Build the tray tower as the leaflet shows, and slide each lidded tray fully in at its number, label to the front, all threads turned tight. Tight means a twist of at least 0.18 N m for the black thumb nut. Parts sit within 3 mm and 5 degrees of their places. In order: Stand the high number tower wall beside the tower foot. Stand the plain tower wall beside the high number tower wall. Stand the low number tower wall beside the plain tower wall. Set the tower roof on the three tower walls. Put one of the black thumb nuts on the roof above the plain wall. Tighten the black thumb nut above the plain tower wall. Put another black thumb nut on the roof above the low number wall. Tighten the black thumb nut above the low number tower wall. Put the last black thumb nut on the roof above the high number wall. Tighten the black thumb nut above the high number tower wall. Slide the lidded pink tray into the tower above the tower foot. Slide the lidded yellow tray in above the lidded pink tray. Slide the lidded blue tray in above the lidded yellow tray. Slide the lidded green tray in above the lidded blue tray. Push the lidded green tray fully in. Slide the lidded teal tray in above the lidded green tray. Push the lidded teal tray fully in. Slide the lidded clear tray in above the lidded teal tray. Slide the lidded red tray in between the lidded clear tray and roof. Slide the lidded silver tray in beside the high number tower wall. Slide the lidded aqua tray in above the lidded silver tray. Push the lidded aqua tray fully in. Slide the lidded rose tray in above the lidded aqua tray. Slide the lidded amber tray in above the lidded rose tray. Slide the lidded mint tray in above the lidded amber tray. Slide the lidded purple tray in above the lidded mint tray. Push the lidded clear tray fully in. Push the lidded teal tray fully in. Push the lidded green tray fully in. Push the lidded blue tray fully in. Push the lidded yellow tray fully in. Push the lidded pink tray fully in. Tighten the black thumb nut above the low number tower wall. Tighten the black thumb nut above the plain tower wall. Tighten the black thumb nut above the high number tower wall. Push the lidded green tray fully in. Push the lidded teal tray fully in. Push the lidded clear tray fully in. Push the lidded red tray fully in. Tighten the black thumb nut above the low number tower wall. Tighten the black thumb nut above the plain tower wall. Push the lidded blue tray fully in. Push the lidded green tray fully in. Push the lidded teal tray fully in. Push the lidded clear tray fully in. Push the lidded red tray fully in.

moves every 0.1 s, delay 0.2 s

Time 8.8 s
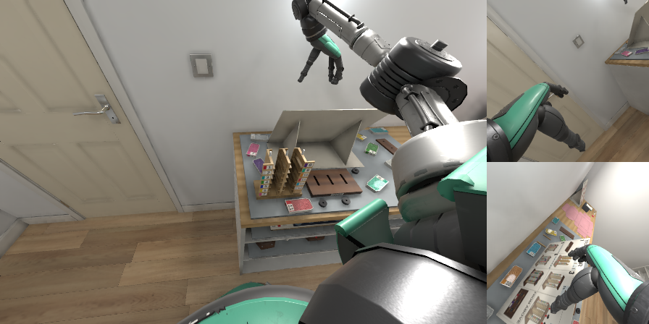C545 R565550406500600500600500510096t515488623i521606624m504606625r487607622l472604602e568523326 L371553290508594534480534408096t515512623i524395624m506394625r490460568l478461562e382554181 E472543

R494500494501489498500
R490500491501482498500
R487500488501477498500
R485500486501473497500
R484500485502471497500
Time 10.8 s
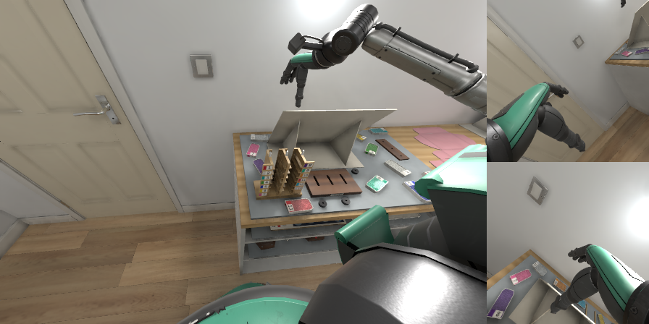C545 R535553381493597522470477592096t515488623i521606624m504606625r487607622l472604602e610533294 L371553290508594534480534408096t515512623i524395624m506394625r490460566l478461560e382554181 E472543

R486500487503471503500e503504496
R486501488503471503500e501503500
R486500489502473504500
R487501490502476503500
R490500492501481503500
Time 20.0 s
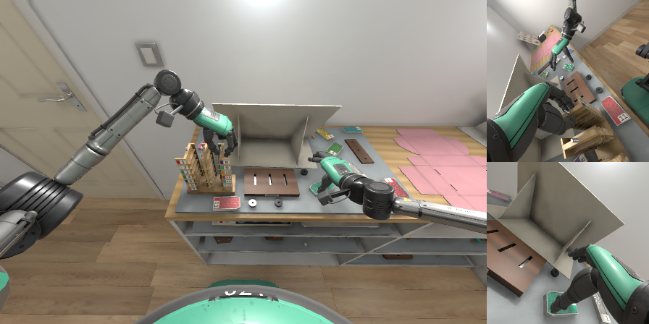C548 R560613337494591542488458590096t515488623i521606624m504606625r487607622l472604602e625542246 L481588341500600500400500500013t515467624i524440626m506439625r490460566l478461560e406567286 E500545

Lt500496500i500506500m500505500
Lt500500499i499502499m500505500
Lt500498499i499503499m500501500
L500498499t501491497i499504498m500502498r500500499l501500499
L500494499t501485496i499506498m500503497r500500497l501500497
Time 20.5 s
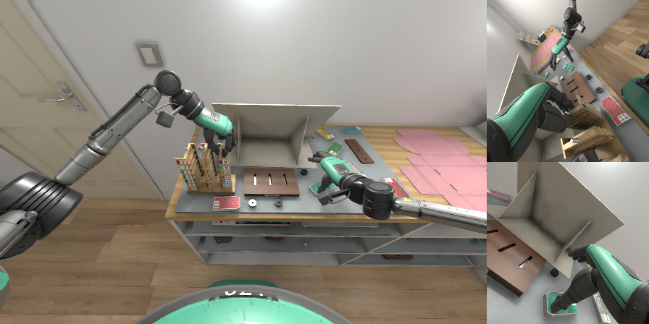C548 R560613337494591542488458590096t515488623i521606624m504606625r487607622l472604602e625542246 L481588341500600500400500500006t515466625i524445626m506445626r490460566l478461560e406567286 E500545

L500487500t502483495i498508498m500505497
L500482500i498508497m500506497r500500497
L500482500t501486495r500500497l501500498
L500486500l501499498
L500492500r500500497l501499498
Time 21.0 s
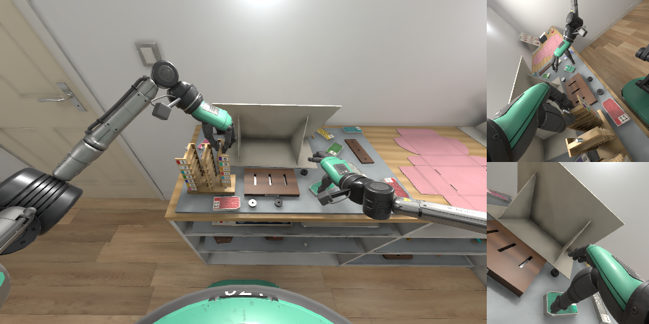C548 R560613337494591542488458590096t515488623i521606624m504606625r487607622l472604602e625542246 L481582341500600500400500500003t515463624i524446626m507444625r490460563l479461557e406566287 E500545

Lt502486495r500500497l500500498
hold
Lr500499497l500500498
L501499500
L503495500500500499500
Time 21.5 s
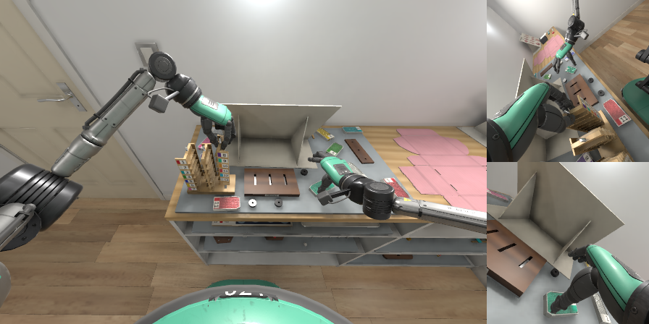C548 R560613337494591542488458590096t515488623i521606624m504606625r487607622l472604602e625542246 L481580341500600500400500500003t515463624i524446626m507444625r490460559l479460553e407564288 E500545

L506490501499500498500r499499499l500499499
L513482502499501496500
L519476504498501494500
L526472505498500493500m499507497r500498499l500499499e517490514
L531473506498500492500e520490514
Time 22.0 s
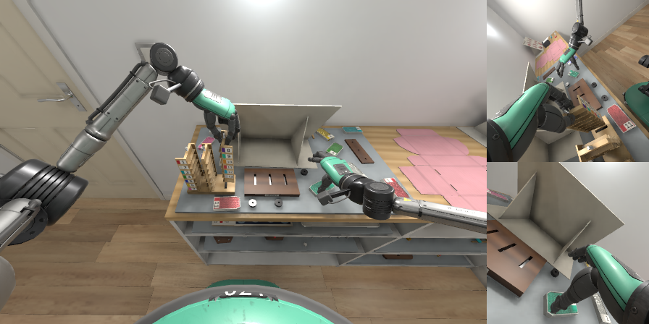C548 R560613337494591542488458590096t515488623i521606624m504606625r487607622l472604602e625542246 L487573342506600498400506501003t515463624i524446626m507444625r490459557l478459552e411563291 E500545

L535479506498500492500
L538488506497501491500
L539501507497501491500
L538512508498500491500
L534522507498500492500
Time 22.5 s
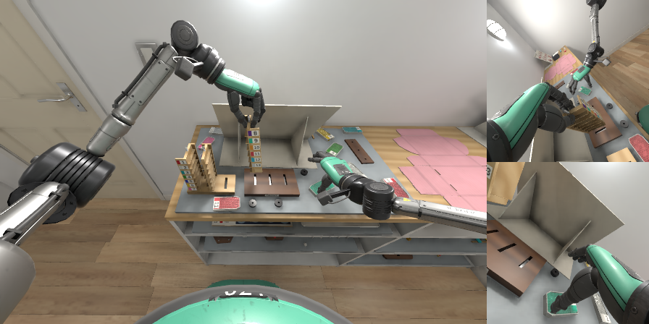C548 R560613337494591542488458590096t515488623i521606624m504606625r487607622l472604602e625542246 L504564345519598493402520501003t515463624i524446626m506444625r490457556l478458551e421560297 E500545

L530528505498500491500
L524531504498500492500
L519529504498500493500
L514521503499500495500
L508513502499500497500
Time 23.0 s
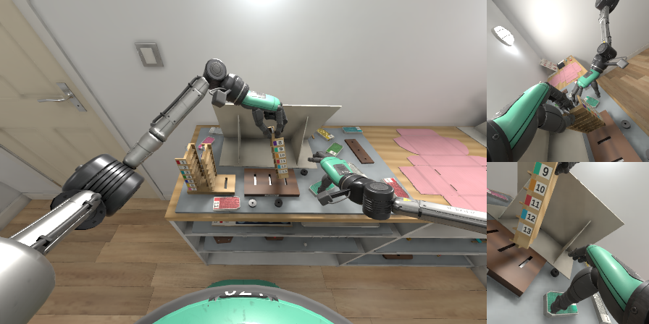C548 R560613337494591542488458590096t515488623i521606624m504606625r487607622l472604602e625542246 L522579348534593488406535500003t515463624i524446626m506444625r490457556l478458551e434569296 E500545

L503505500
L501501500500500499500
hold
hold
hold
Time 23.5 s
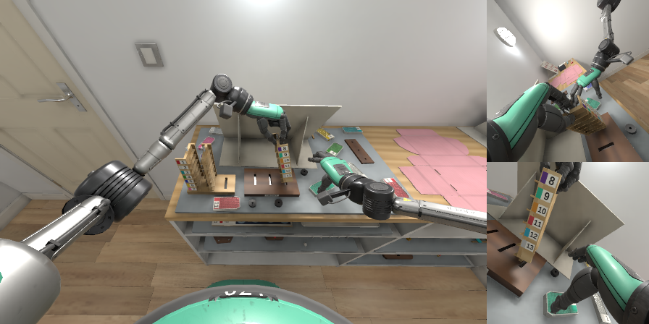C548 R560613337494591542488458590096t515488623i521606624m504606625r487607622l472604602e625542246 L525583349537592487407537500003t515463624i524446626m506444625r490457556l478458551e436570295 E500545

hold
L500501499499498499500
L500504499498496497500
L499506500497496496500
L499505500497496497500
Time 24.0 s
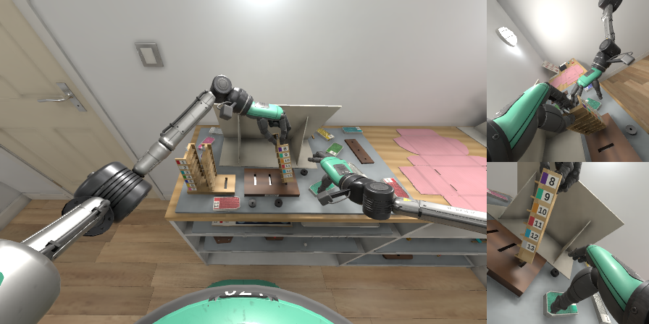C548 R560613337494591542488458590096t515488623i521606624m504606625r487607622l472604602e625542246 L525583349538591487408538498003t515463624i524446626m506444625r490457556l478458551e435571295 E500545

L498503499498497500500
L497502499499499502500
L496501500500500503500
L498501501500500504500
L504499503500500506500
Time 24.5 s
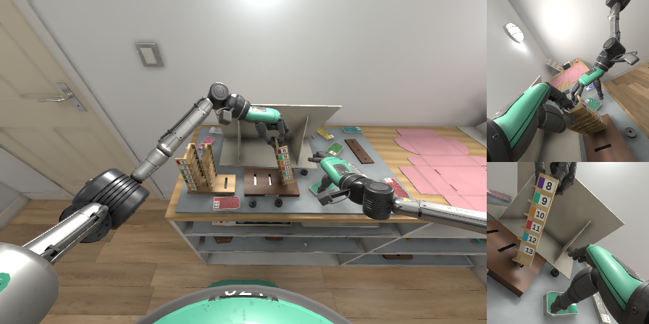C548 R560613337494591542488458590096t515488623i521606624m504606625r487607622l472604602e625542246 L524585348540590486408540492003t515463624i524446626m506444625r490457556l478458551e434574293 E500545

L511497504500500508500
L517496504500500510500
L519497504501500511500
L520498502501500511500
L520498500500500511500
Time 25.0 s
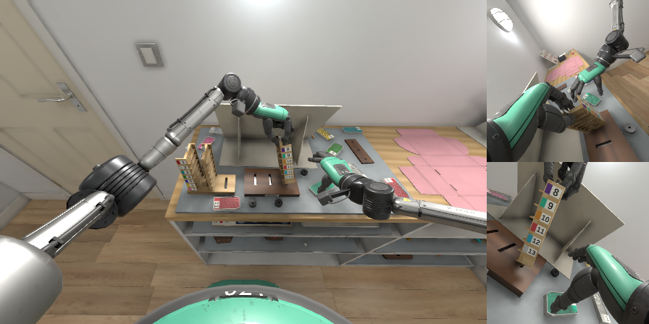C548 R560613337494591542488458590096t515488623i521606624m504606625r487607622l472604602e625542246 L528585350527595486404526492003t515463624i524446626m506444625r490457556l478458551e438568297 E500545

L518498499500500510500
L514498500501500508500
L507499500
L502499500
L500499500500500500500t503486495m499508496
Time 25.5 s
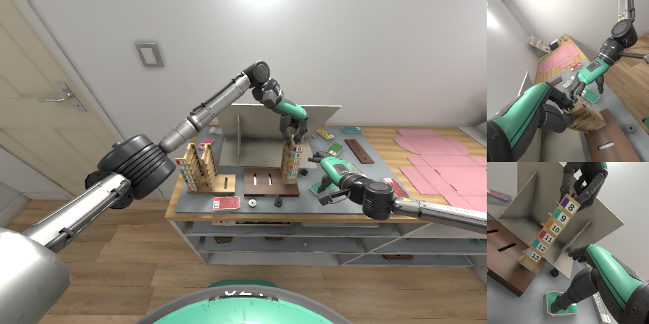C548 R560613337494591542488458590096t515488623i521606624m504606625r487607622l472604602e625542246 L537584351510599486401509493003t515463624i524446626m506444625r490457556l478458551e450558301 E500545

hold
hold
hold
hold
L501500497502500501500
L502500493504500501500e492501501
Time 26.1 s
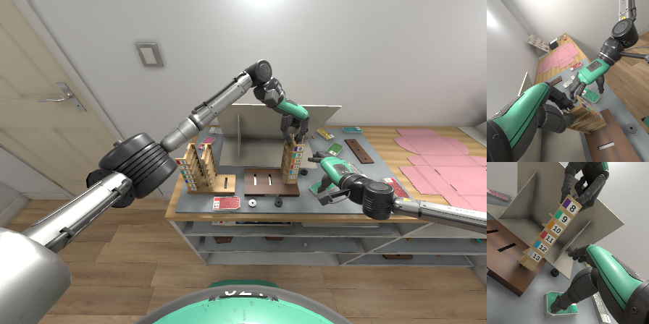C548 R560613337494591542488458590096t515488623i521606624m504606625r487607622l472604602e625542246 L537584351510599486401509493003t515463624i524446626m505444625r490457556l478458551e451558301 E500545

L503501489506500502500
L503502487507499502500
L503503487507500501500
L501504490506500501500
L500504493
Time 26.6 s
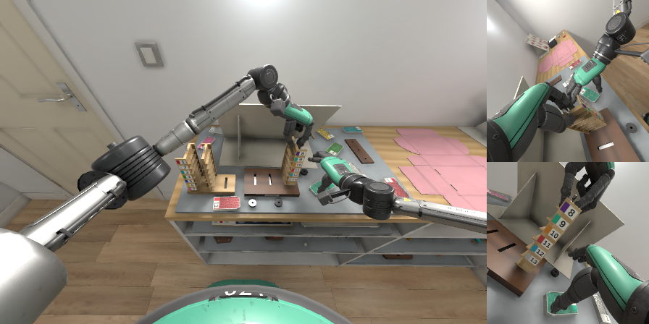C548 R560613337494591542488458590096t515488623i521606624m504606625r487607622l472604602e625542246 L538585346507600496400506493003t515463624i524446626m505444625r490457556l478458551e447559300 E500545

L500504497501500500500t502490497i499505498m500505497
Lt501496499i500502499m500502499
Lt500501500i500499500m500499500
Lt500501500i500499500m500499500
Lt500502500i499498500m500498500
Lt500502500i500498500m500498500
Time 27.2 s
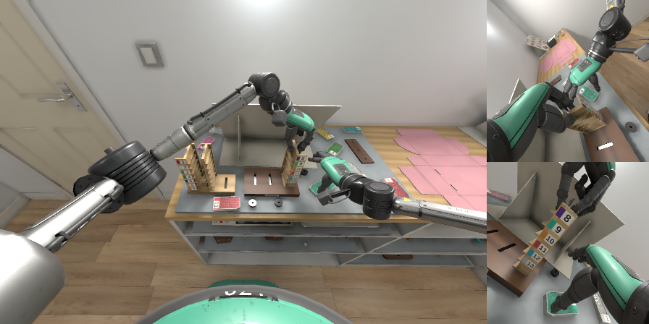C548 R560613337494591542488458590096t515488623i521606624m504606625r487607622l472604602e625542246 L538587344506600500400506493006t515465624i524444626m506443625r490457556l478458551e445561300 E500545

Lt500505500i500493500m500494500r500501501l500501501
Lt500507500i500491500m500493500r500501502
Lt500505500r500502506l501502505
Lr500501504l501501504
Li500499500m501499500r500503504l501502504
Lr500502503l501502503
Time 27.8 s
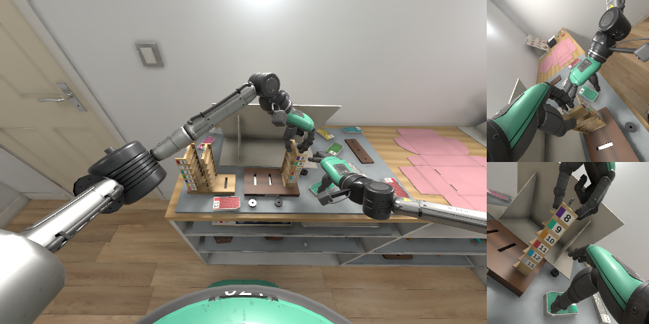C548 R560613337494591542488458590096t515488623i521606624m504606625r487607622l472604602e625542246 L538587344506600500400506493021t514472624i524436626m506436625r490459558l478460553e445561300 E500545

Lr500501503l501501503
Lr500500502
hold
Lr500499501l500499501
Lr500499501
L500498500r500499501
L500495500r500500501l500500501
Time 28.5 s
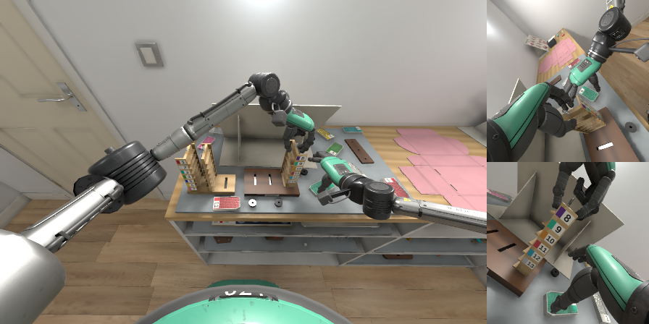C548 R560613337494591542488458590096t515488623i521606624m504606625r487607622l472604602e625542246 L538587344506600500400506493023t515472624i524434626m507435625r490460565l479461559e445561300 E500545

L500490500
L500485499
L499481499
L499480500
L500483500
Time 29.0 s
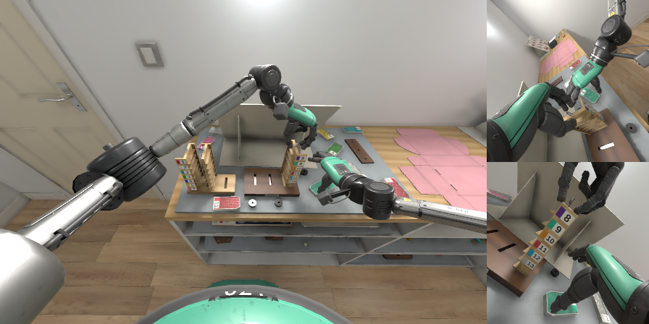C548 R560613337494591542488458590096t515488623i521606624m504606625r487607622l472604602e625542246 L538582344506600500400506493023t515472624i524434626m507435625r490460566l479461560e445560300 E500545

L500489500
hold
L500498500
hold
hold
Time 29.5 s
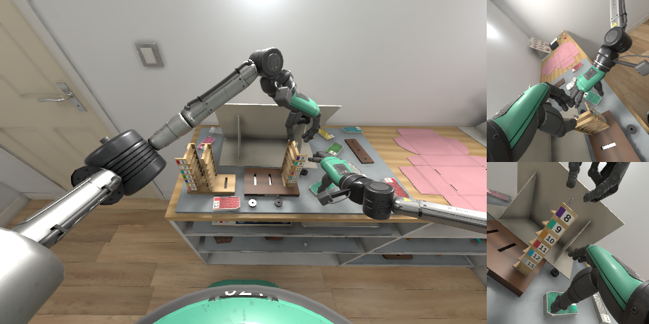C548 R560613337494591542488458590096t515488623i521606624m504606625r487607622l472604602e625542246 L538576344506600500400506493023t515472624i524434626m507435625r490460566l479461560e446556301 E500545

L496496500
L491491500
L483483500
L476476500500501501500
L470471500
L466469500500501501500
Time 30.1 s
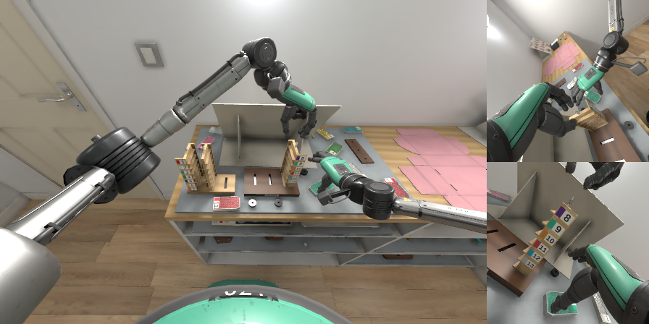C548 R560613337494591542488458590096t515488623i521606624m504606625r487607622l472604602e625542246 L533571344506600500400506493023t515472624i524434626m507435625r490460566l479461560e443556302 E500545

L463472499500502502500
L460477499
L458486498
L456496497499501501500
L455506496499502502500e468506490
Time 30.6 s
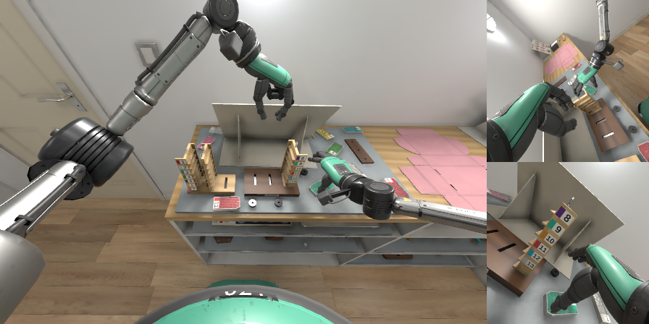C548 R560613337494591542488458590096t515488623i521606624m504606625r487607622l472604602e625542246 L514556344504600501400504496023t515472624i524434626m507435625r490460566l479461560e432551302 E500545

L456514495e466509486
L457519495500501501500
L458522495500501501500
L459525495499501502500
L461525496499502502500
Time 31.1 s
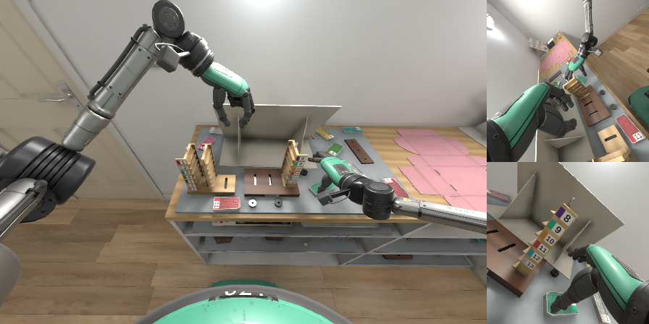C548 R560613337494591542488458590096t515488623i521606624m504606625r487607622l472604602e625542246 L490563342503600501400503498023t515472624i524434626m507435625r490460566l479461560e414556296 E500545

L465523497
L470520497500501501500
L478515497
L486509498
L494504499
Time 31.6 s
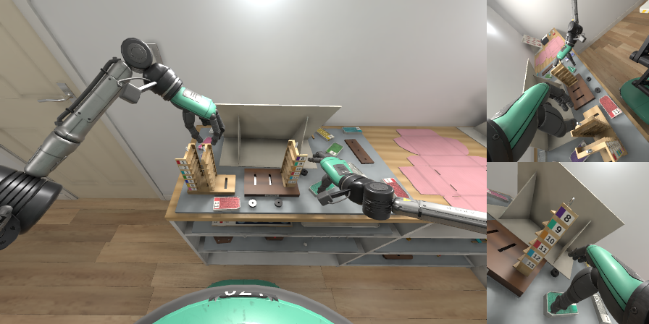C548 R560613337494591542488458590096t515488623i521606624m504606625r487607622l472604602e625542246 L471575339500600500400500500023t515472624i524434626m507435625r490460566l479461560e401562285 E500545

hold
L500500500
hold
L500500500
L500503502
L500508504
L499514504
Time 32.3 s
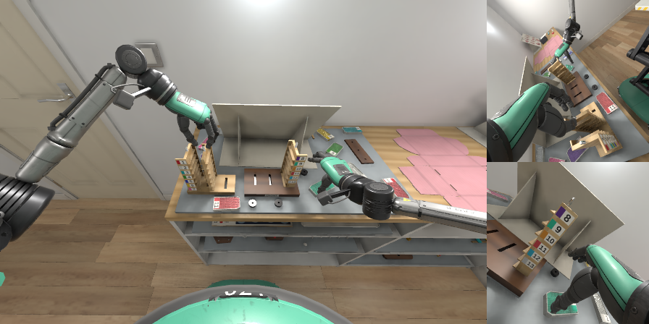C548 R560613337494591542488458590096t515488623i521606624m504606625r487607622l472604602e625542246 L468576339500600500400500500023t515472624i524434626m507435625r490460566l479461560e398563283 E500545

L499518504
L499518503
L500517501t500497500i500504500m500503500
L500512501t500494500i500506500m500505500
L500508500i500506500
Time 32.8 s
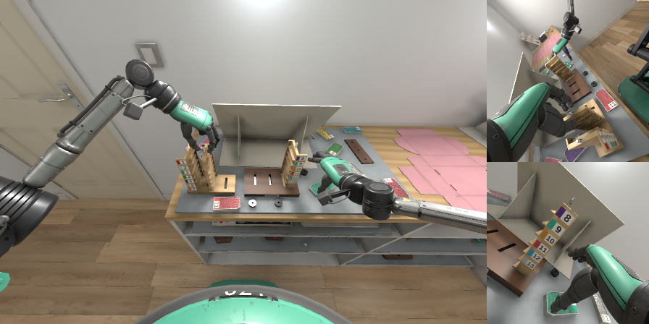C548 R560613337494591542488458590096t515488623i521606624m504606625r487607622l472604602e625542246 L468584341500600500400500500023t515472624i524434626m507435625r490460566l479461560e399565281 E500545

Lt500495500i500507500m500505500
Lt500495500i500507500m500505500
Lt500495500i500507499m500505500
Lt500495500i500506499m500505500
Lt500500499i499502499m500505500
